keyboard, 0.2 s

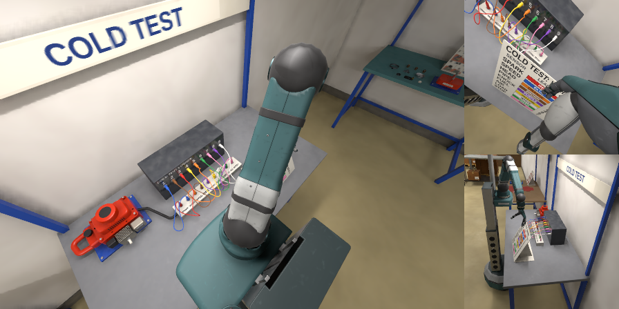R 236 654 517, 41 80 -44, -54 60 59, 96, tips 15 -12 123, 21 106 124, 4 106 126. Base. Head -46 54. Camera 992, 0 81 59, 100 0 0

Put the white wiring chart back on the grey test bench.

> d3 r1 s2
